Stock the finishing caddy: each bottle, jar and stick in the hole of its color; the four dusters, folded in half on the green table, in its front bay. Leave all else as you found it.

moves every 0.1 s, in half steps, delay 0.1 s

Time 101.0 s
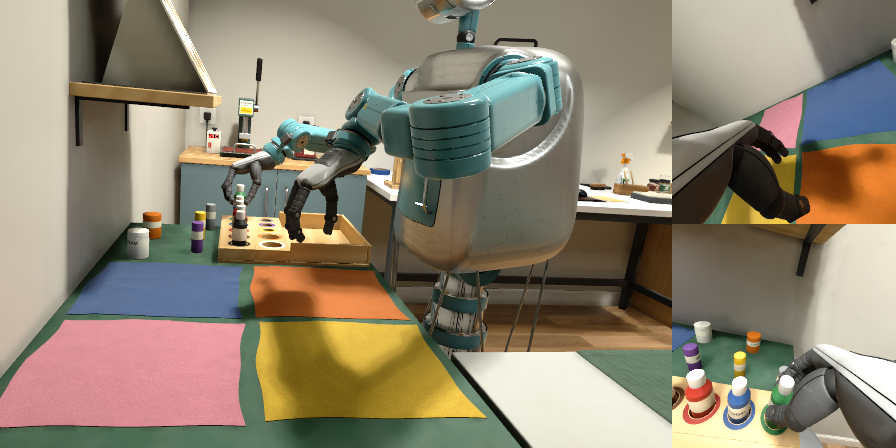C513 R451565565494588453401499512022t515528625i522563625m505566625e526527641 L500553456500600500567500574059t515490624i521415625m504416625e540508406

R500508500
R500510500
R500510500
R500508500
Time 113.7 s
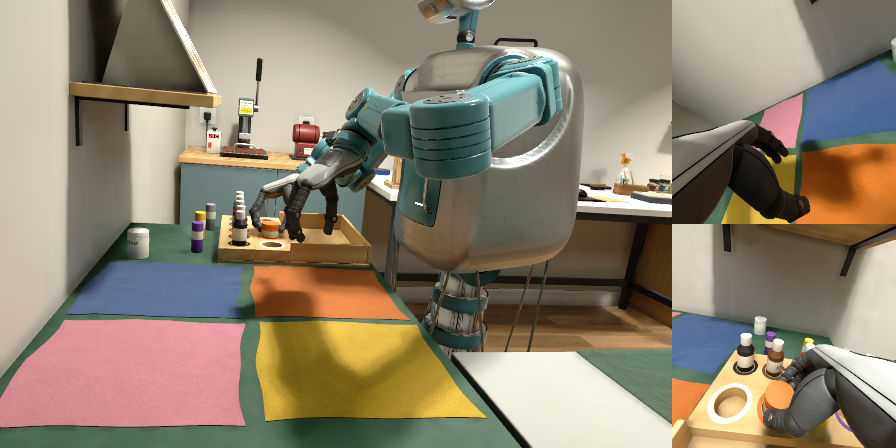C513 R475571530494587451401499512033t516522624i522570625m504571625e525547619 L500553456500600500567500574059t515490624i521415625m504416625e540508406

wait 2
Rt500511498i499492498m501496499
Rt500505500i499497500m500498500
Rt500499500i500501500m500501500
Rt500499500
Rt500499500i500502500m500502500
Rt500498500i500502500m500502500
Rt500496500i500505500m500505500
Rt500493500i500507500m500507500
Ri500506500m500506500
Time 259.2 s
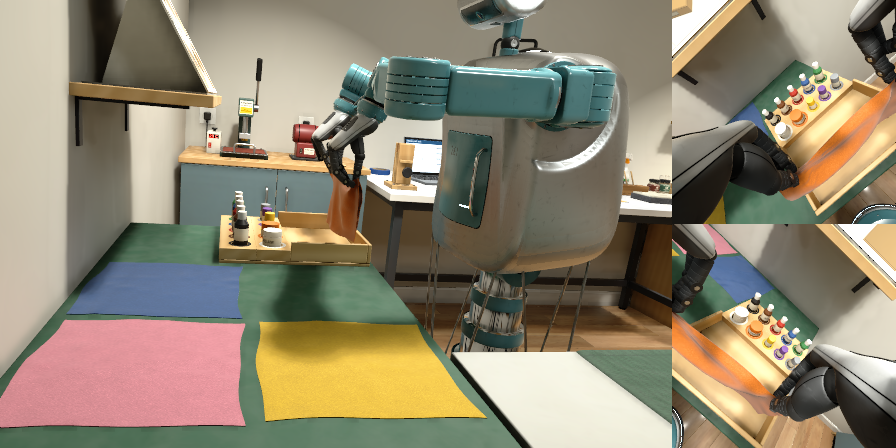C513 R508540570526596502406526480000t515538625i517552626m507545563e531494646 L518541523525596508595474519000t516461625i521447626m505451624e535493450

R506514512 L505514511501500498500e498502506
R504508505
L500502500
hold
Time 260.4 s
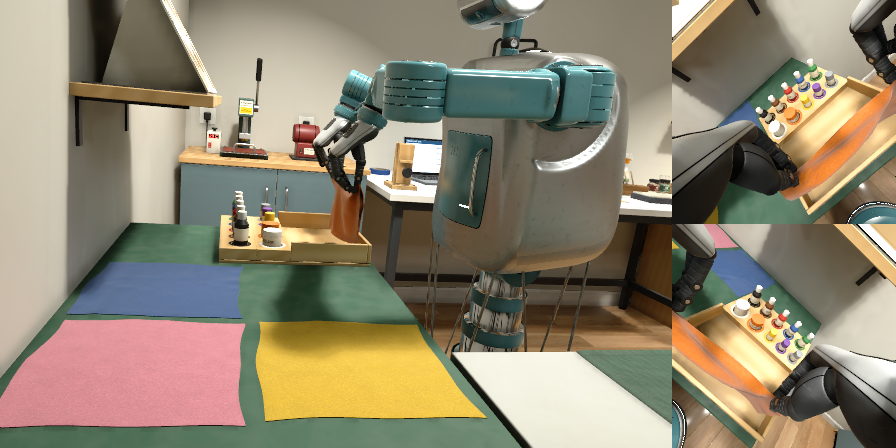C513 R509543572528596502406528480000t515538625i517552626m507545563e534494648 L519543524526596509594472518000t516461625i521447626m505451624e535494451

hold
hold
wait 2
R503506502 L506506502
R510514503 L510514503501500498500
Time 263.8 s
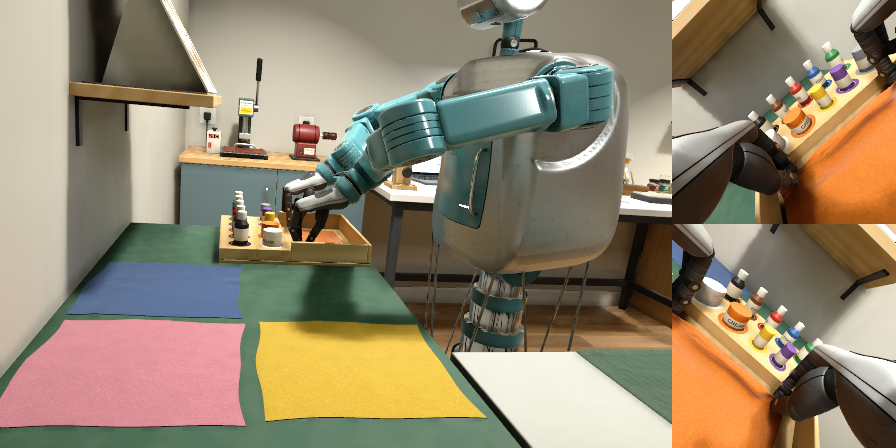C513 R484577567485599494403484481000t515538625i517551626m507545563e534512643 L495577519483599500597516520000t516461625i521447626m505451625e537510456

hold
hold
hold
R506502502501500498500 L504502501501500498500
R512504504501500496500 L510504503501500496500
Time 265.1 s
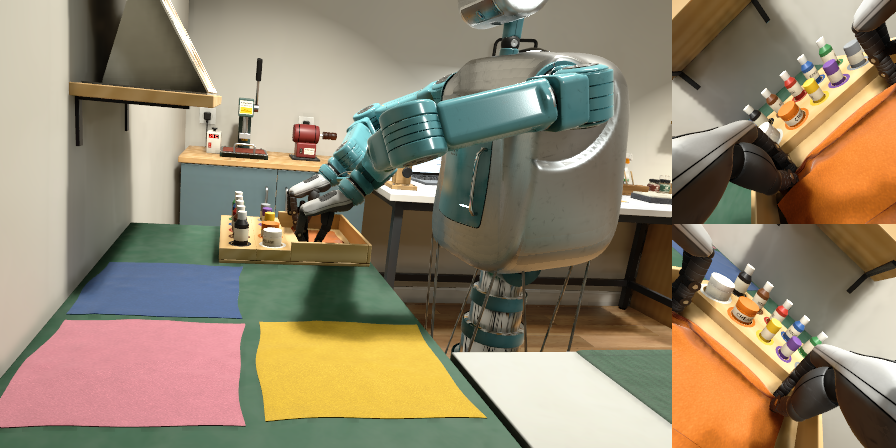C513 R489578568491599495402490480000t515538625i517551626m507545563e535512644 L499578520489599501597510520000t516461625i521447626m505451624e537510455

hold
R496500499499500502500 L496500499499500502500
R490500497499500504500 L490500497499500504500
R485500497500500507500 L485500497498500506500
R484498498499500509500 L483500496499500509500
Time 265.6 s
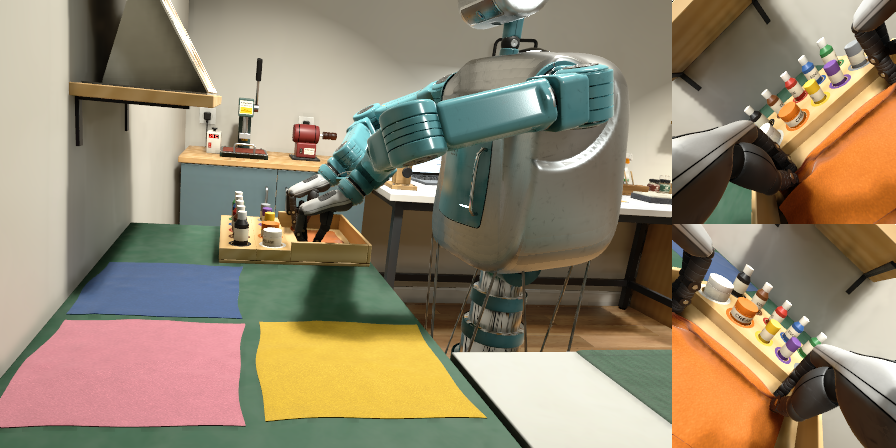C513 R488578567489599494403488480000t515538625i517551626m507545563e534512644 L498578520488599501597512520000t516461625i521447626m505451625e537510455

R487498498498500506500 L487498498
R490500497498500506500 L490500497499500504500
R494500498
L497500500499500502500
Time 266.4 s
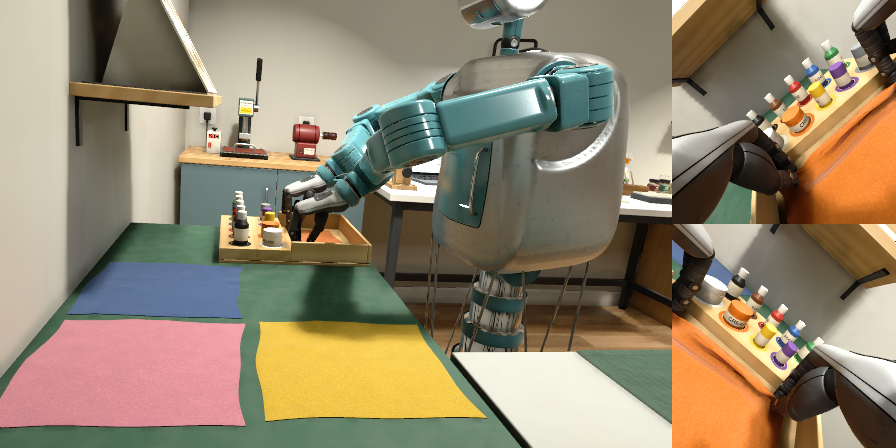C513 R485577567484598493403483481000t515538625i517551626m507545563e534513643 L494578519483598500596517520000t516461625i521447626m505451625e537511456

R502494501t501505497i500498498m500499506 L503494500t500495497i500500499m500495500
R503494500t501502499i500502500m500498508 L503494502t499499499m500496501
R503494500t501496499i499510500m500499508 L503492502t499506500i500492500m500490501
R504492501501500498500t501504499i499506500m500500506 L503492502t499504500i500497499m499495501
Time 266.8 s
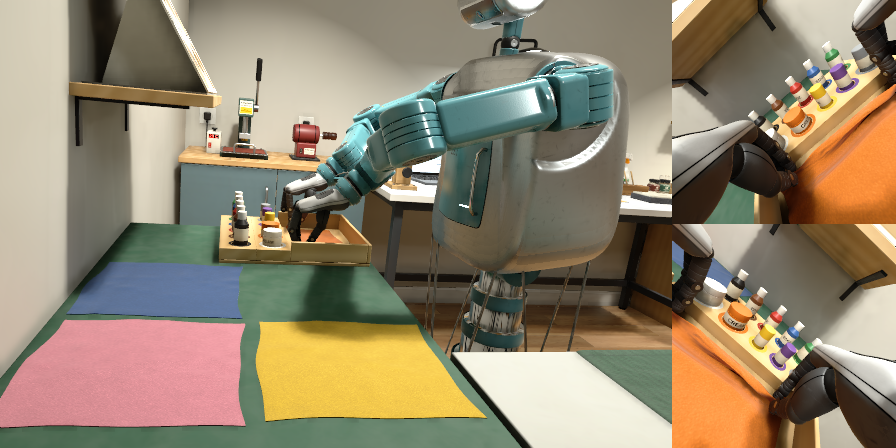C513 R485576567484598493403483481000t514536625i517551625m507543570e535512644 L495577519483598500596517520000t516460624i521446626m505447625e537510456

R503486502501500496500t501498500i499509499 L503486500501500498500t499508500i500492499m500492500
R504480501501500496500t500499500i500504500 L504480501502500494500t500502500i500499500m500498500
R504476501502500494500t500492500i499507500 L504476501500500493500t500506500i500494500m500494500
R504474501502500494500t500496500i500502500 L506474502502500494500t500503500i500498500m500498500e495482497
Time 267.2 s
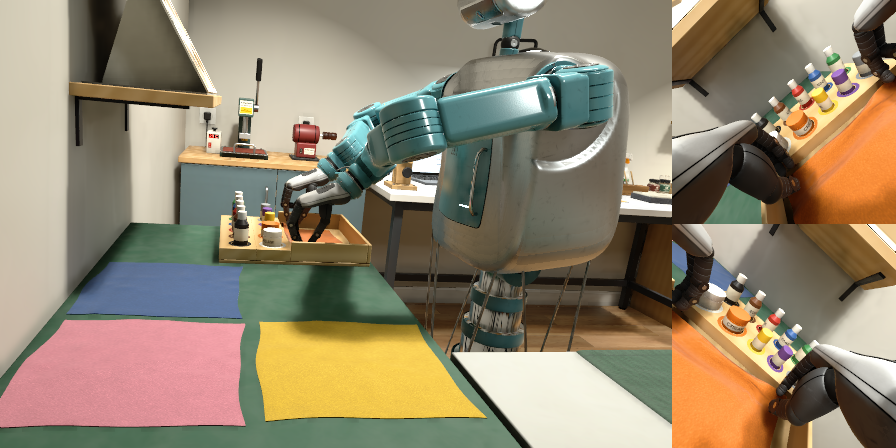C513 R486573567486599494403485481001t515535624i516560625m507543574e535511644 L496573520485599501597514520012t515467624i521439625m504439625e536509455

R503474500500500493500t500492500i499507500 L506474499502500494500t500507500i500493500m500494500e495478494
R502472497500500493500t500497500i500503500 L502472497502500494500t500502500i500498500m500498500
R500464490503500492500t500493500i500507500 L500464490501500491500t500506500i500494500m500494500
R497456483503500492500t500498500i500503500 L497456483501500491500t500502500i500498500m500498500
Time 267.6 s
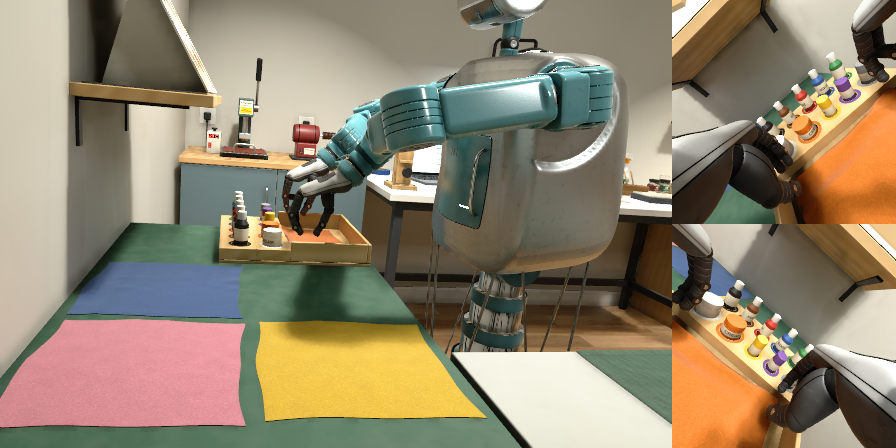C513 R487567567491599495402491481011t515528624i515565625m507543574e534508645 L497567519490599502597510520022t515472624i521434625m504434625e536505453

R495452479501498491500t500493500i500507500 L495450479501500491500t500507500i500494500m500494500
R495450479501500491500t500497500i500503500e476476485 L495450479501502491500t500502500i500498500m500498500
R497454480501500491500t500494500i500505500 L496454482501502491500t501506500i500494500m500494500
R497460483502500494500t500497500i499502500 L496460485502500494500t501502500i500498500m500498500
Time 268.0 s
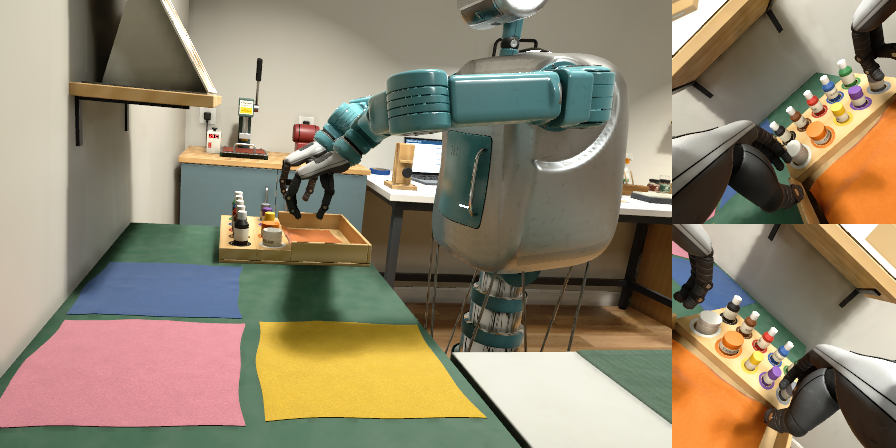C513 R486557563498600496402497480020t515523624i516571625m507543574e530504642 L496557515496600503598503520032t515477624i521429625m504429625e536499448

R498472489501500496500t500496500i499503500 L498472489501500496500t500504500i500496500m500496500
R497480493i500502500 L497482493500500497500e500482493
R500490497501500498500 L500492497
hold
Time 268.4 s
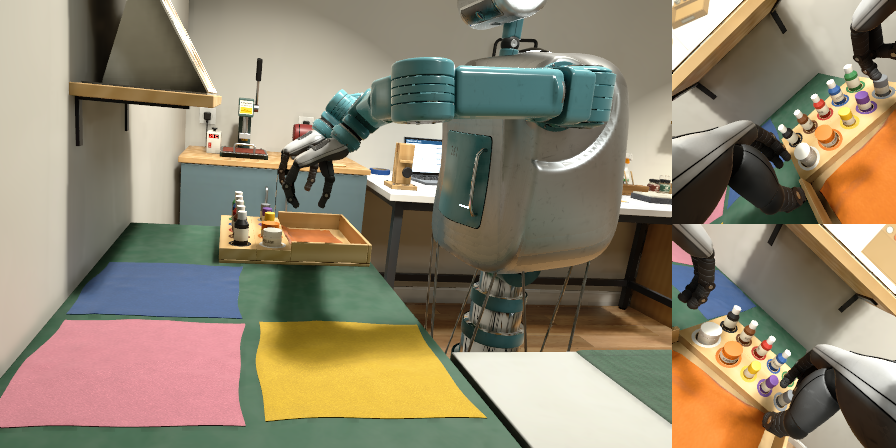C513 R486551561500600496402500480025t515519624i515575625m507543574e526502640 L496551513499600503598500520040t515481624i521425625m504425625e537494445

hold
hold
R502510504 L505508503
R505520506 L509518509
R512534511 L516532516
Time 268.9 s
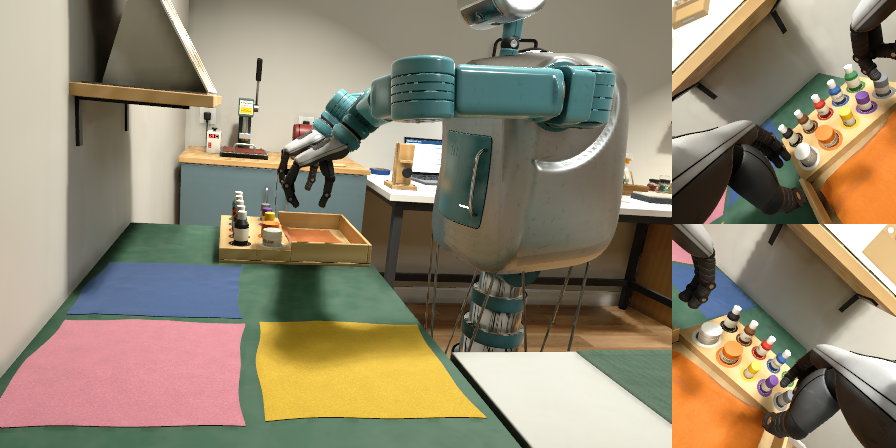C513 R486552561501600497402500480026t515518624i515575625m507543574e526502639 L496552513499600503598500520041t515481624i521425625m504425625e537494445

R515544513 L521544519
R518552516 L524550522
R520552514 L524550522
R518550516 L524548522e498528523
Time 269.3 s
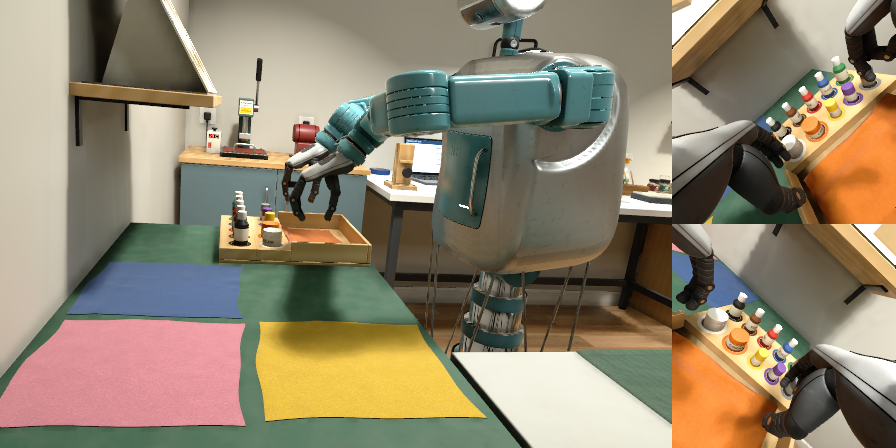C513 R489560563501600497402500480026t515518624i515575625m507543574e529505642 L501560517499600503598500520041t515481624i521425625m504425625e536500449

R515548513 L522546521e498524523
R512540511 L517540517
R509532509 L514532512
R507526505 L508528506
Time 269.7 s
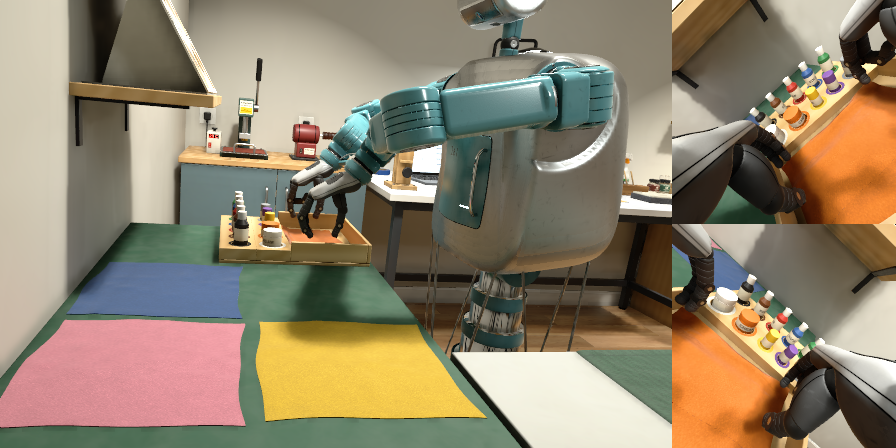C513 R493570566501600497402500480026t515518624i515575625m507543574e533509643 L505570522499600503598500520041t515481624i521425625m504425625e536506453

R505522503 L505524503
R503522502 L503522502
R502522501 L503522502
R502520501e498500499 L502520501
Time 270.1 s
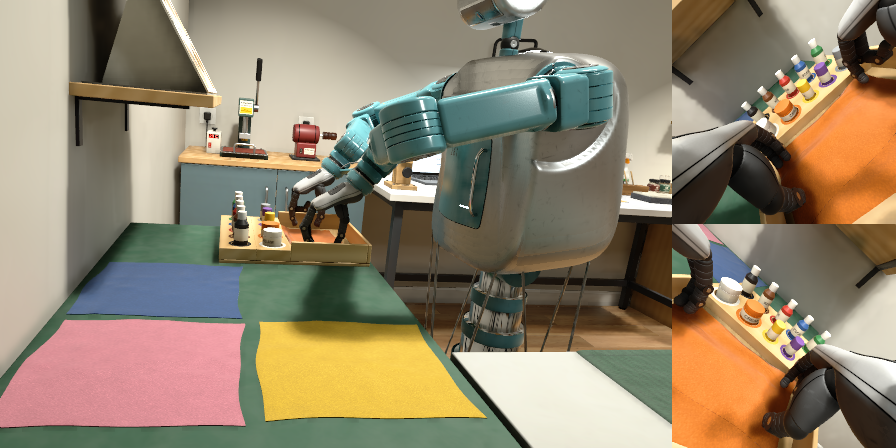C513 R494576567501600497402500480026t515518624i515575625m507543574e534511644 L506575522499600503598500520041t515481624i521425625m504425625e536509455

R502516501 L502516501
L502510501
hold
hold
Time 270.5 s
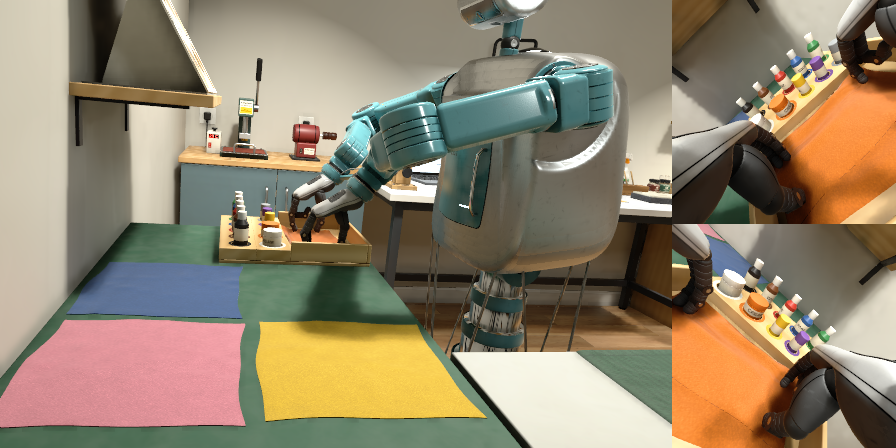C513 R494579567501600497402500480026t515518624i515575625m507543574e534511643 L507579523499600503598500520041t515481624i521425625m504425625e537511456

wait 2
R500502500 L500502500
hold
L500502500
L500502500
L500504500
hold
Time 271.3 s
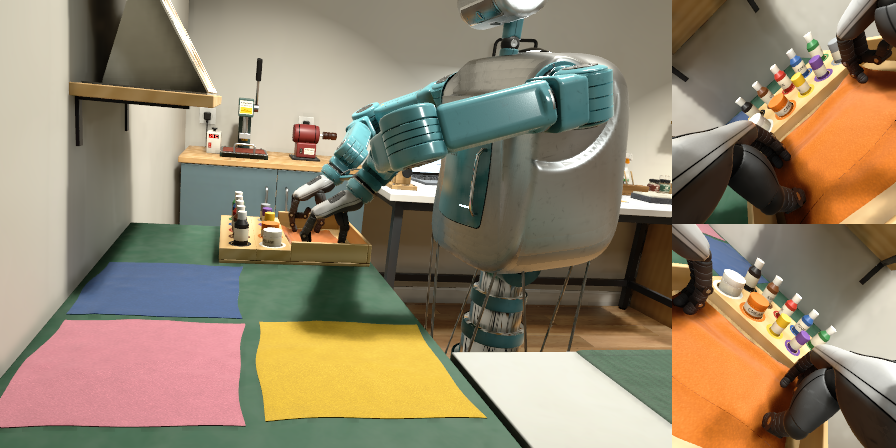C513 R494579567501600497402500480026t515518624i515575625m507543574e534511643 L507579523499600503598500520041t515481624i521425625m504425625e537512456

R500502500
R502502501
R506500502 L504502501
R509500501 L506502502
R509502501 L508502503t501501500
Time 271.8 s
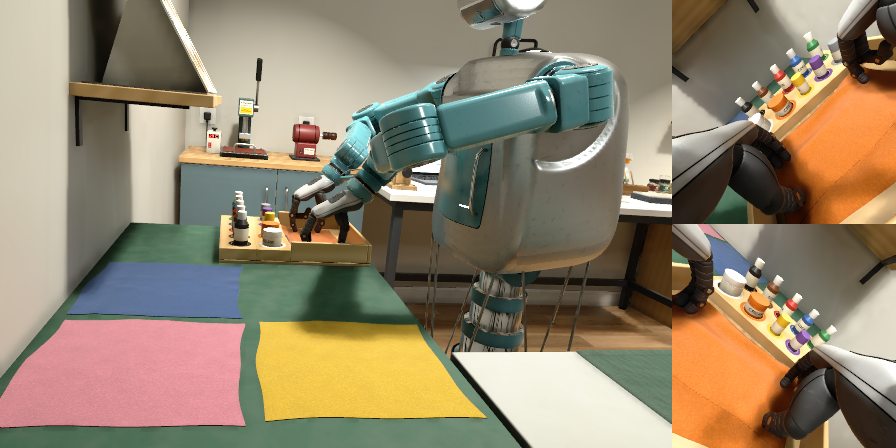C513 R495579567501600497402500480026t515518624i515575625m507543574e534511643 L507579523499600503598500520041t515481624i521425625m504425625e537512456

R509500501 L509502501
R510500503 L509502501
R510500503 L507502500t500501500
R508502503 L506502502
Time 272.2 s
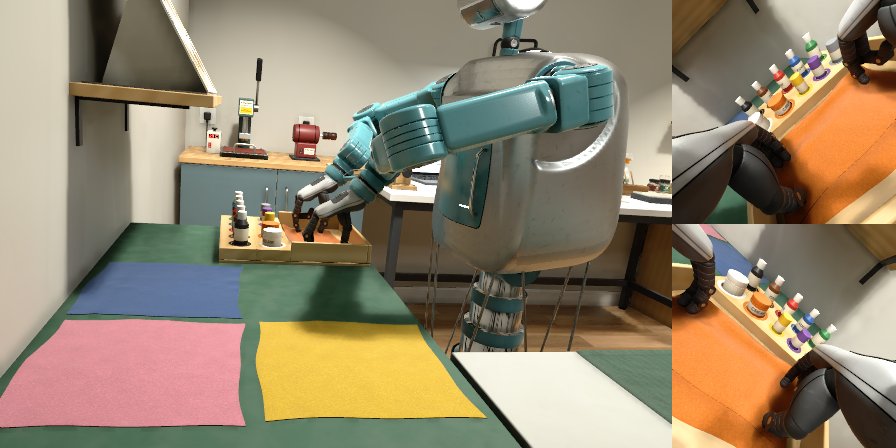C513 R497579568501600497402500480026t515519624i515575625m507543574e535511644 L508579523499600503598500520042t516482624i521425625m504424625e537512456

R509502501 L506502502m500501500
R510502503 L509502501
R510502503 L509502501
R509502501 L509502501m500502500
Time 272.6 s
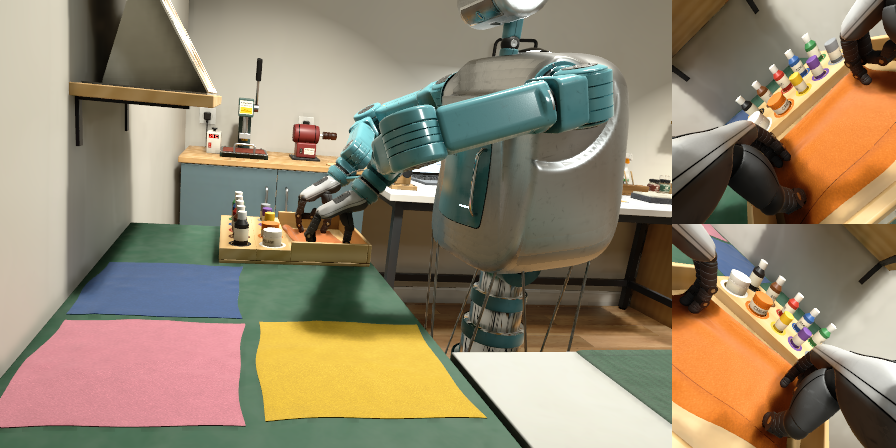C513 R498579568501600497402500480025t515519624i515575625m507543574e535511645 L510579523499600503598500520042t516482624i521425625m504424625e537513456

R507502500
R504502501t500498501 Lt499501500
L502502501
Rt500497501
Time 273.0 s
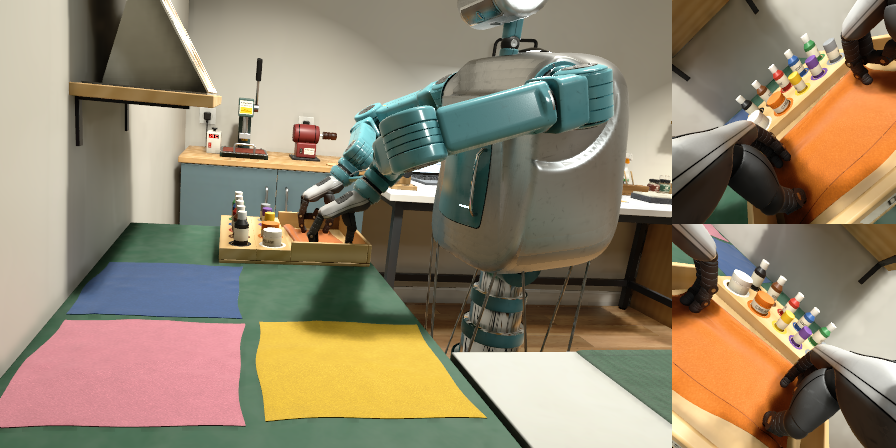C513 R500579568501600497402500480024t515520624i515575625m507543574e536511645 L511579524499600503598500520042t515482624i521425625m504425625e537513456

hold
R500498500t500496500 L500498500
R500492500t500495500 L500492500
R500482500 L500482500
R500472500t500499500 L500472500m500499500
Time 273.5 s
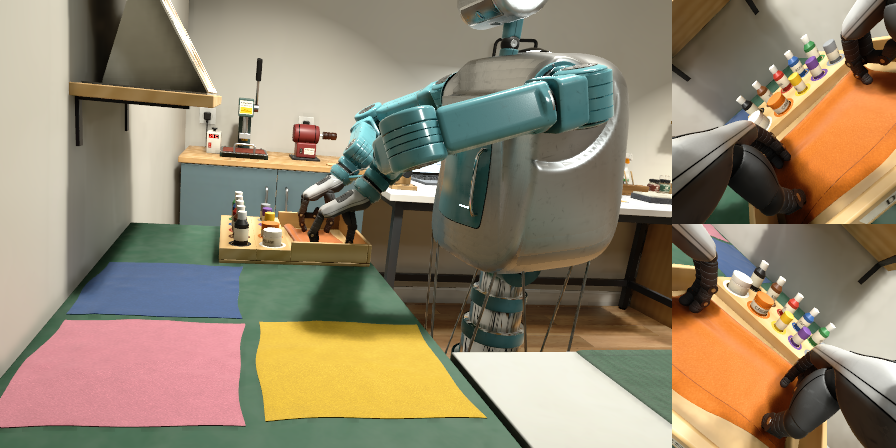C513 R500578569501600497402500480028t515517625i515575625m507543574e536511645 L511578524499600503598500520042t515482624i521425625m504426625e537513456

R500468500t500502500 L500468500t500499500
R500468500 L498468499
R498472499 L500474500
R498480499 L500480500
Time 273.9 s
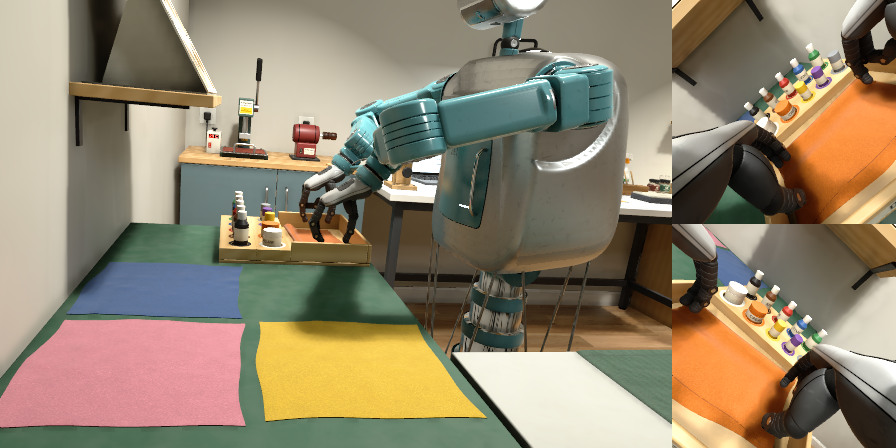C513 R500572569501600497402500480027t515518625i515575625m507543574e536509646 L511572524499600503598500520042t515482624i521425625m504425625e537510455

R500488500 L499488502
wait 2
L500500500
hold
Lt500501500i499498500m500501500
Lt500507502i498491502m500510495
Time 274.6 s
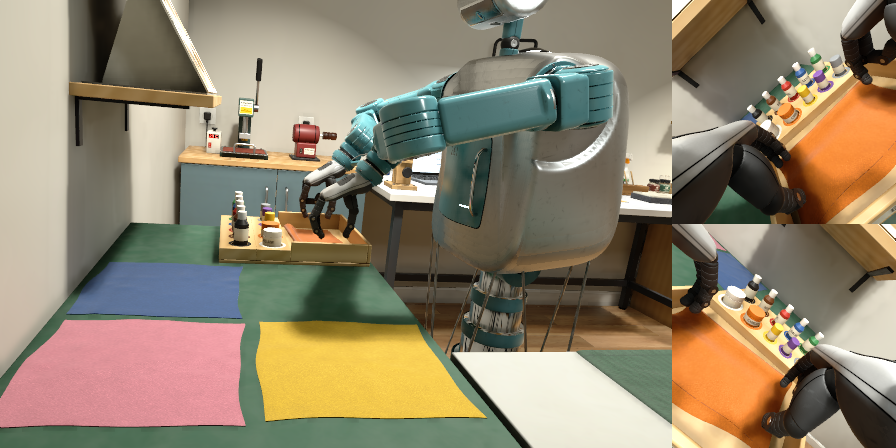C513 R500569569501600497402500480026t515518625i515575625m507543574e536508647 L511570524499600503598500520042t515482624i521425625m504425625e536509455

Lt500518501i497482501m501523480
Lt500525499i495475498m502529461
Lt501522498i496483498m502520457
Lt500514497i497488497m501507473
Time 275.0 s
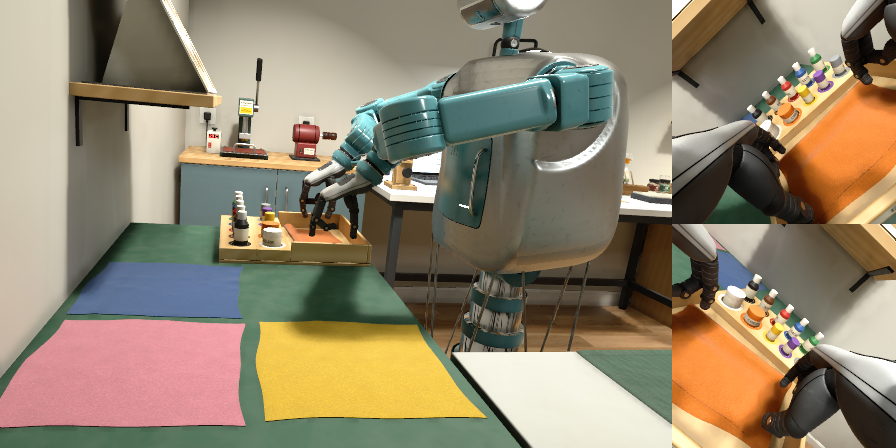C513 R500570569501600497402500480026t515518625i515575625m507543574e536508647 L511570524499600503598500520060t515502625i517402626m505453594e536509455

Lm500501489
Lt500502499m500500496
hold
Li500497499
hold
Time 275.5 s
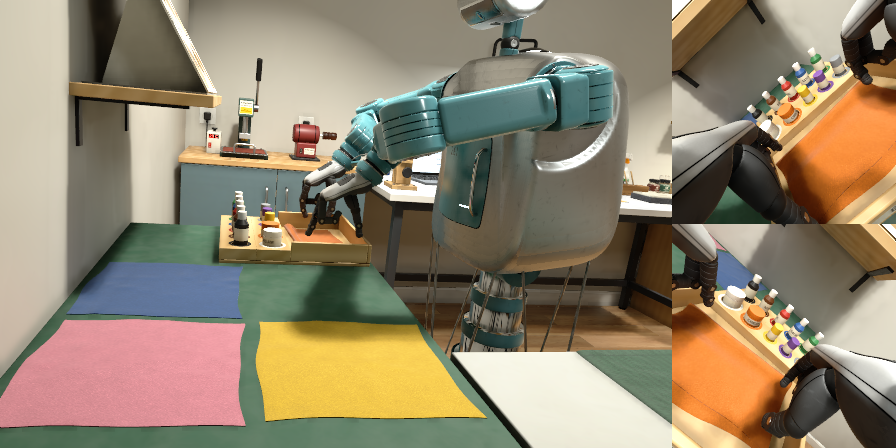C513 R500570569501600497402500480026t515518625i515575625m507543574e536508647 L511570524499600503598500520069t515512623i515398625m506456575e536509455

hold
hold
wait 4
R497492493 L497492493t500497501i500502500
R495484487 L494484484t500491502i500504501e500482483
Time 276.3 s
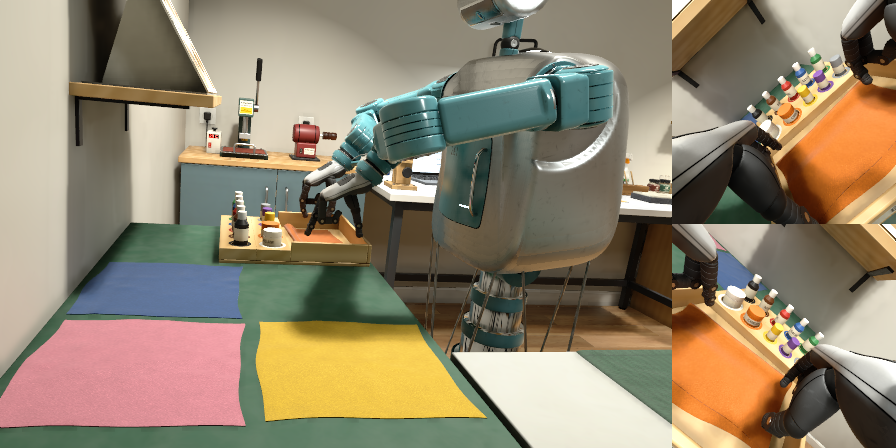C513 R500570569501600497402500480026t515518625i515575625m507543574e536508647 L511570524499600503598500520071t515512623i515396624m506456574e536509455

R491470474 L489472470t500490502i500506501e500472468
R488458462 L484460457t500490501i500505500
R484442450 L479448446501500498500t500488500i500506499
R482438438e443490445 L476442434t500490499
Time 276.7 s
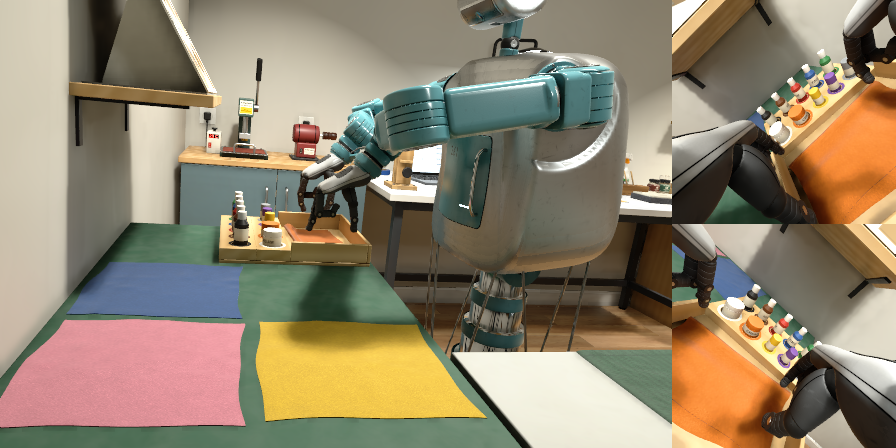C513 R498564563501600497402500480026t515518625i515575625m507543574e531508643 L509564518499600503598500520055t515502625i515407627m506456574e537504449

R486454419500502500500e434498424 L481454416t500490500i500502498
R493474402e433512401 L489472401500502500500t500489500i500506499
R498490388e438518387 L494488391t500490500i500510500
R501498385e449518382 L498496386t500497500i500511500
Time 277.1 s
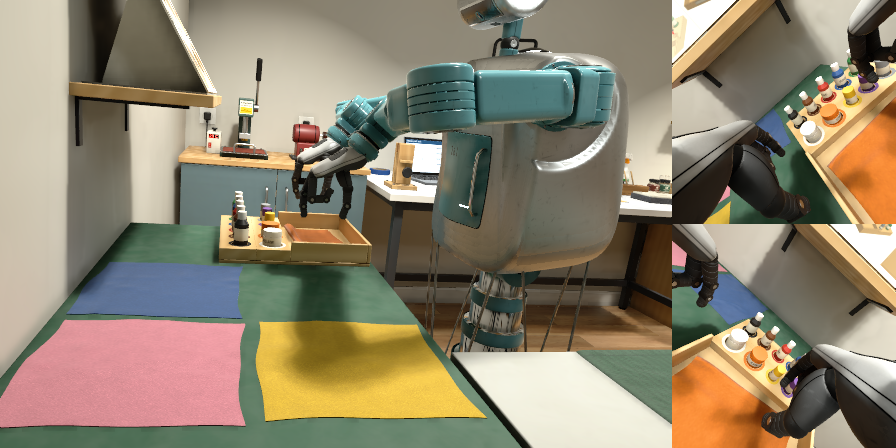C513 R496554547501600497402500481026t515518625i515575625m507543574e518508627 L505554501500600504598500519039t515489625i515412626m506456574e543496432

R502500386e461516382 L499500384t500498500i500504500
R502500386499502502500e473512383 L499502384t500498500i500505500
R501500385e483506382 L499502384500502500500
R498502388e491504388 L497502387t500497499i500505499
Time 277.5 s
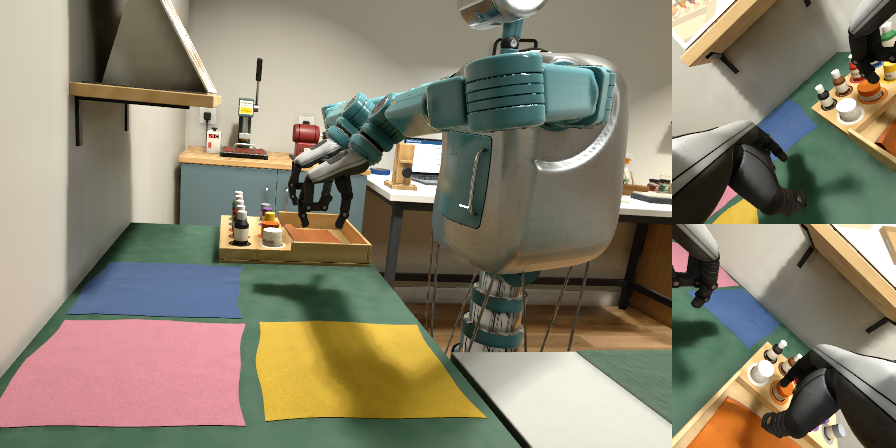C513 R496553522501600497402500482026t515518625i515575625m507543574e509511601 L504554476500600504598500519029t515483625i515421626m506456574e560494413

R485508404e500504407 L486508399t500499500i500501500
R470518422e505504427 L471516416
R448530446498502499500e506504453 L451530441
R432540464 L433542463
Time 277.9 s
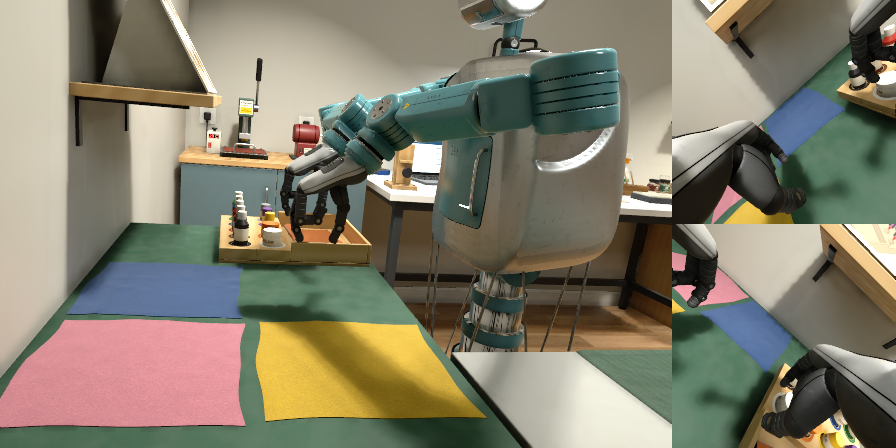C513 R493555501501600497402500482026t515518625i515575625m507543574e509512581 L501556454500600504598500518026t515481624i515424626m506456574e574492403

R425546474 L424546473
R423546477 L423544474500502500500
R429544479 L429542476
R435540481 L436538479e459514530
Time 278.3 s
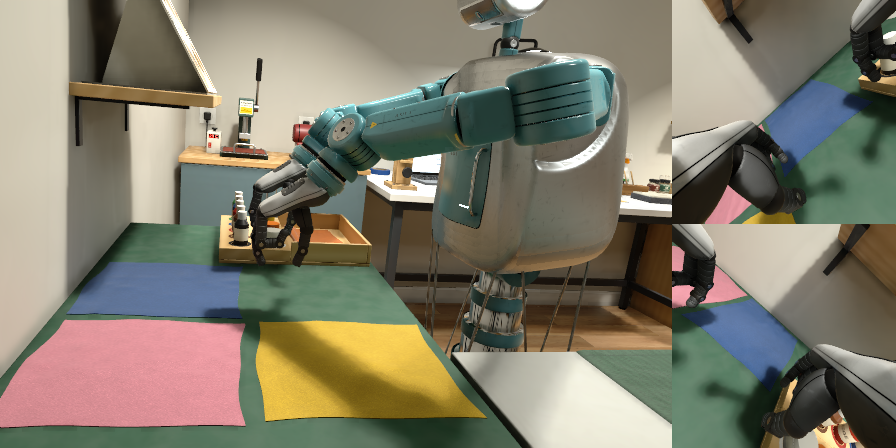C513 R478564494502600497401501483026t515518625i515575625m507543574e511513573 L486565447500600504599499517026t515482624i515424626m506456574e567496407

R444534485 L443534484e462512529
R451530490 L449530489e468514528
R454528492 L457528492e470516528
R460526494 L463524491
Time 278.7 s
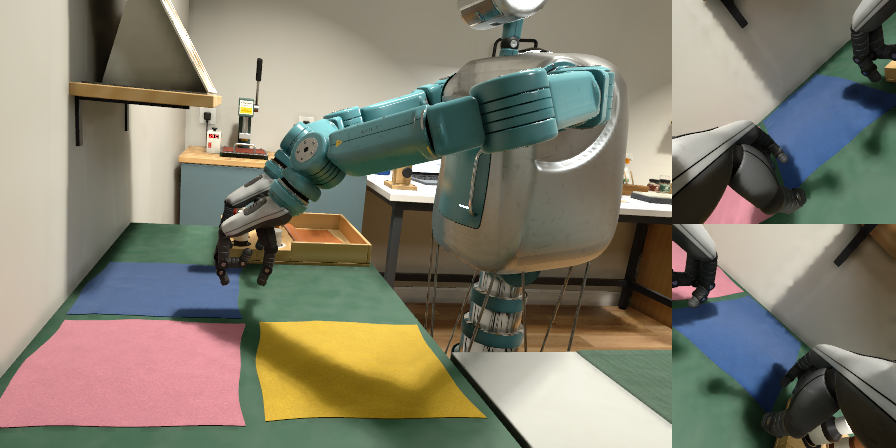C513 R466572490502600497401501483026t515518625i515575625m507543574e513515566 L474572443501600504599499517026t515482624i515424626m506456574e559499414

R472520495 L471518492
R483512496 L481512496
R491504499
hold
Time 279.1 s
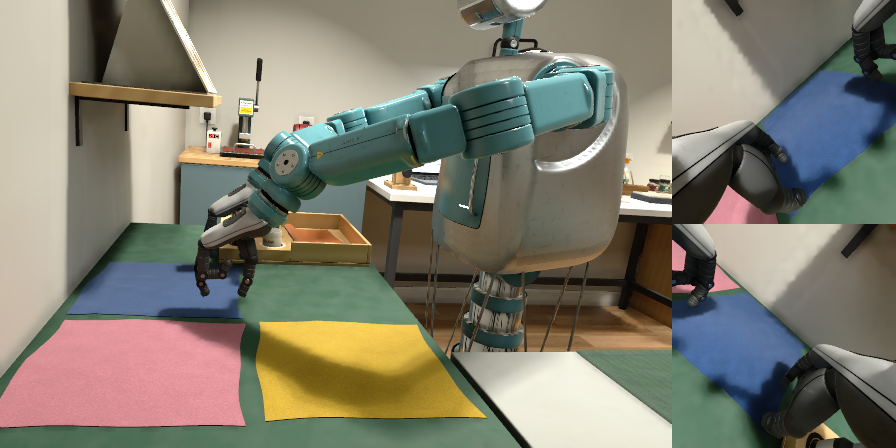C513 R460576489501600497401501483026t515518625i515575625m507543574e515515560 L467576442500600504599499517026t515482624i515424626m506456574e555502418

L500500500
hold
B501500500
B510500500
B524500500
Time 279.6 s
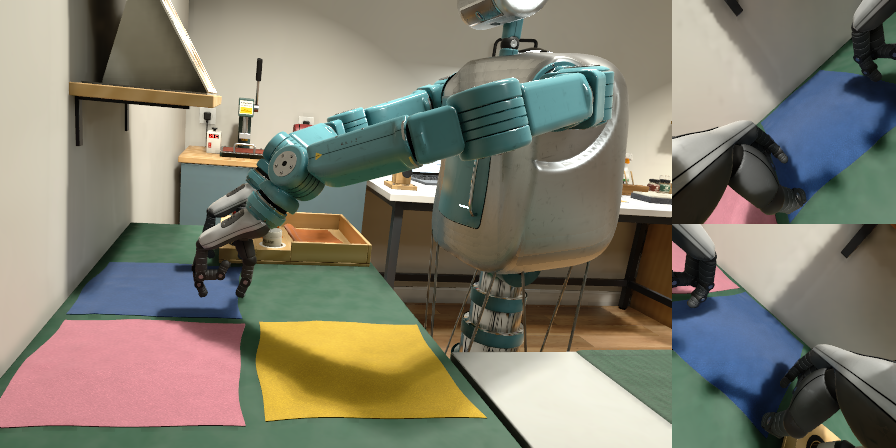C513 R459576489501600496401500483026t515518625i515575625m507543574e515515560 L467577442500600504599499517026t515482624i515424626m506456574e555502418

R494504498500500500500 B539500500
B547500500
B546500500
B537500500
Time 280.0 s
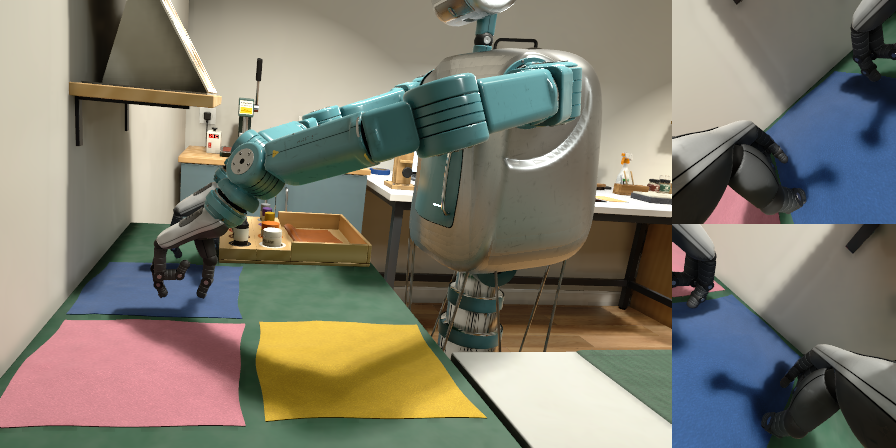C513 R441576485501600496401500483026t515518625i515575625m507543574e501515557 L450577438500600504599499517026t515482624i515424626m506456574e540502415

B522500500
hold
L504496501
hold
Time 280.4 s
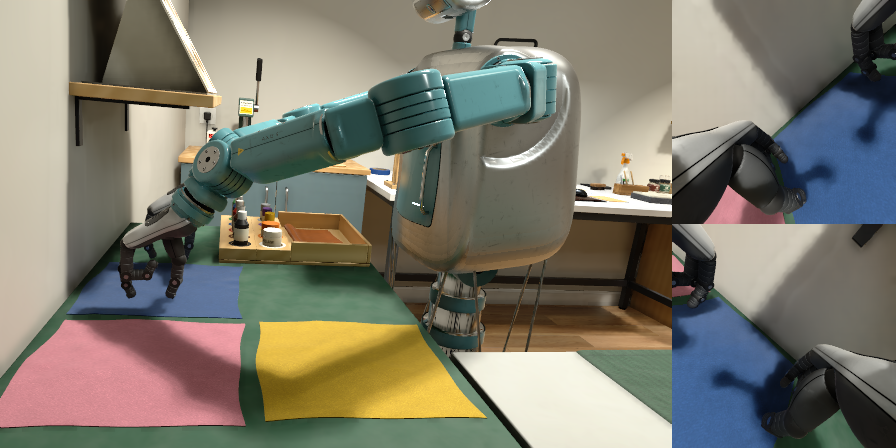C513 R433576483501600496401500483026t515518625i515575625m507543574e490515554 L442577436500600504599499517026t515482624i515424626m506456574e529502413

hold
hold
hold
hold
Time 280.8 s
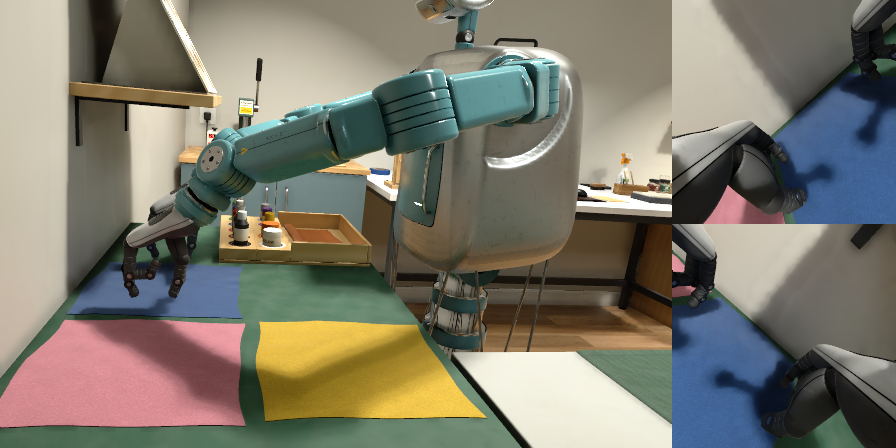C513 R434576483501600496401500483026t515518625i515575625m507543574e491515555 L442577436500600504599499517026t515482624i515424626m506456574e530502413

R500506500 L500506500
R500514500 L500512500
R503518500 L502516501
R502520501 L502516501499500502500
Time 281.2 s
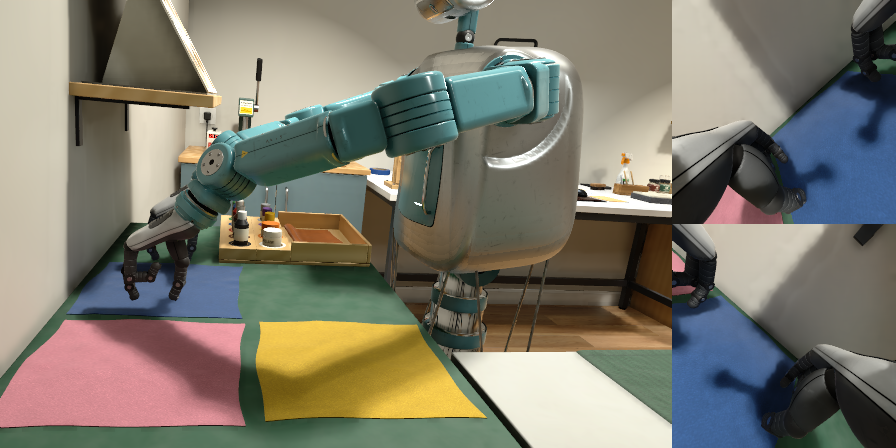C513 R434578483501600496401500483026t515518625i515575625m507543574e491516554 L442578436500600504599499517026t515482624i515424626m506456574e530503413

R500518500 L500514500
R501514498 L500512500
R501508498
hold
